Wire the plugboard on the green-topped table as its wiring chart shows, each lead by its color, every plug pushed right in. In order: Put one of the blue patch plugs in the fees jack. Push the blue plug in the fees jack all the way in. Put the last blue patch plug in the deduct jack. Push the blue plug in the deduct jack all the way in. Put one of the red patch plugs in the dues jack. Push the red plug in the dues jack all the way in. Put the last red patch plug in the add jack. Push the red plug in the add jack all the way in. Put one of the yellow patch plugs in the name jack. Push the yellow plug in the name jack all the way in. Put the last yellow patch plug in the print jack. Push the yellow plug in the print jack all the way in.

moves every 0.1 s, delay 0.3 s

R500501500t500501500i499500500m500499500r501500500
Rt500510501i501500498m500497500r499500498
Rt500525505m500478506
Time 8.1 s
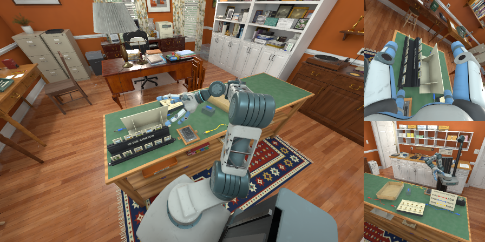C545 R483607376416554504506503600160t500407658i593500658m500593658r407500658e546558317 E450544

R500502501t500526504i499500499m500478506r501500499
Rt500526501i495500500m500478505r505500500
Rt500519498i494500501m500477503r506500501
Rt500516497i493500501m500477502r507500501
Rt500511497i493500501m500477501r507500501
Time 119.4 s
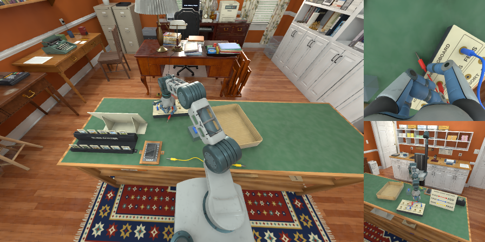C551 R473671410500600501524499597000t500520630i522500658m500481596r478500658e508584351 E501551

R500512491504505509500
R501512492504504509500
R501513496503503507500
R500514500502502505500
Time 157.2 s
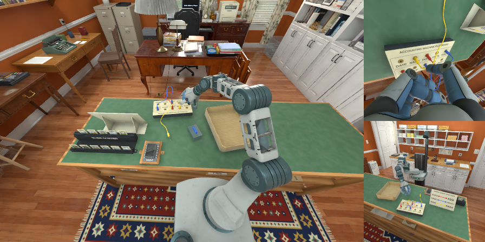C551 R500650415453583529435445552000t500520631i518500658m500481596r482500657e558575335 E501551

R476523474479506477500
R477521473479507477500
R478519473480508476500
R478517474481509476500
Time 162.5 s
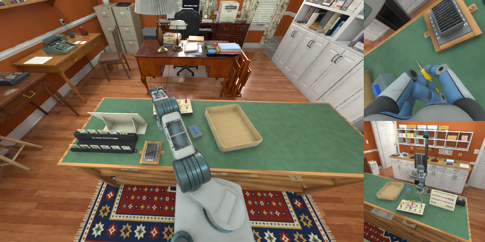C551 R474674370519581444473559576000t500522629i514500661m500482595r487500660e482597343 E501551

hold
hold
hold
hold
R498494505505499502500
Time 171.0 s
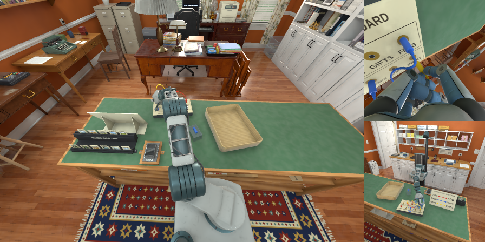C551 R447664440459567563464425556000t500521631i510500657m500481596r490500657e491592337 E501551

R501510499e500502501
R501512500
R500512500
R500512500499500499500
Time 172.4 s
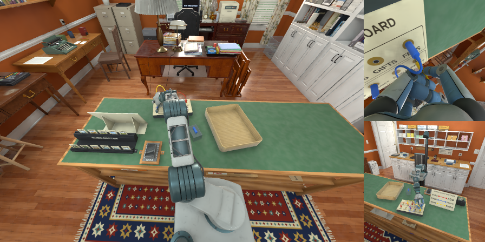C551 R448669440459566563464425555000t500521631i510500657m500481596r490500657e491594338 E501551

R500517499i483500490r516500491
R500509499i481500489r518500489
R500502499
R500499500
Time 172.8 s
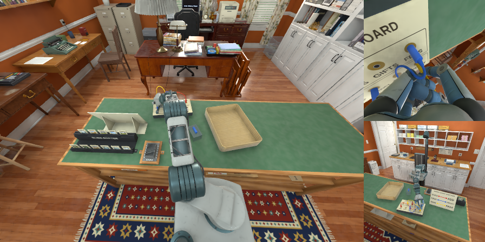C551 R448670441459565564464424554000t500521631i510500657m500481596r490500656e491596339 E501551

R501497500
hold
hold
R500499500
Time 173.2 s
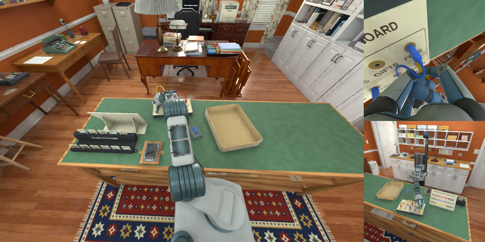C551 R448669440460567562463426556000t500521631i510500657m500481596r490500656e491595338 E501551

R500500500
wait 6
Ri509500500r491500500
hold
hold
Ri509500500r491500500
Ri509500499r491500499
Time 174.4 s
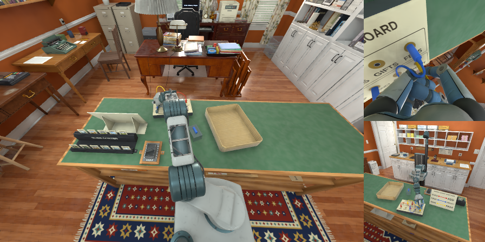C551 R448669440460567562463426556000t500521631i510500657m500481596r489500656e491594338 E501551

Ri510500500r489500501
Ri509500501r491500502
hold
Rr497500501
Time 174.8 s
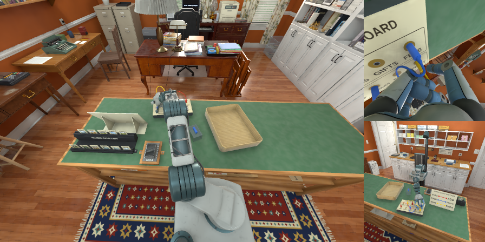C551 R448669440460567562463426556000t500521631i521500656m500481596r479500656e491594338 E501551

hold
hold
hold
hold
R501502500
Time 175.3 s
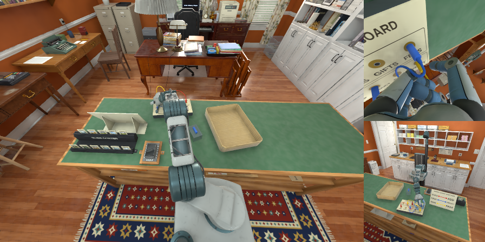C551 R448669440460567562463426556000t500521631i530500657m500481596r470500658e491594338 E501551

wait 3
R504497493
R509492486
R512483480
R513475480
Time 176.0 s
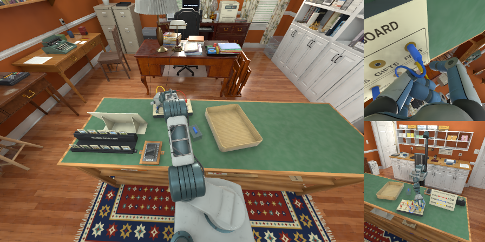C551 R448669440460567562463426556000t500521631i530500657m500481596r470500658e491593337 E501551

R511464485e506473477
R508456489e505474478
R505452490498500499500e503474480
R504452490495501498500e502473482
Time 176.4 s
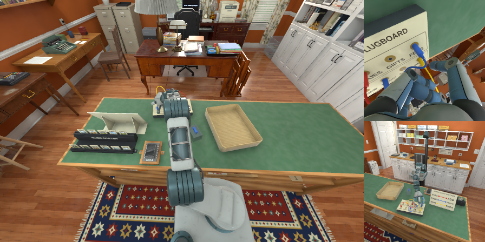C551 R453663433460567563464425556000t500521631i530500657m500481596r470500658e493586331 E501551

R503457488491503495500e497479486
R503464487488504493500
R501472486487504492500
R501480489488504493500
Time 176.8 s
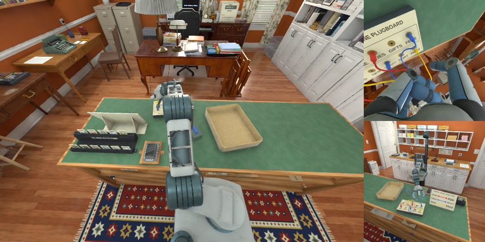C551 R455643428461569561463427558000t500521631i530500657m500481596r470500658e494576323 E501551

R501487492490503494500
R500492494493502496500
R500496497
hold
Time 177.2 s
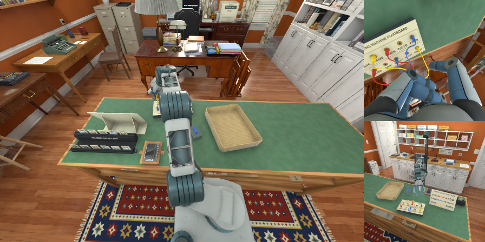C551 R456632423471581550460442571000t500521631i530500657m500481596r470500658e492571321 E501551

hold
hold
hold
hold
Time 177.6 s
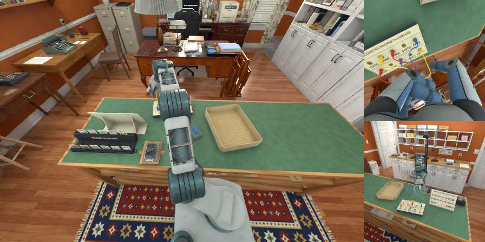C551 R457629421475585546460448575000t500521631i530500657m500481596r470500658e492571322 E501551

hold
hold
hold
hold
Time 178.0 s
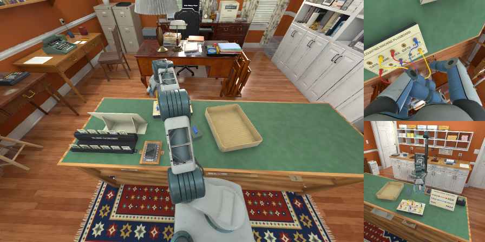C551 R457629421475585546460448575000t500521631i530500657m500481596r470500658e492571322 E501551

hold
hold
hold
hold
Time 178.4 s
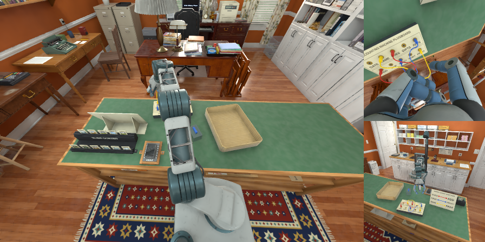C551 R457629421475585546460448575000t500521631i530500657m500481596r470500658e492571322 E501551

done
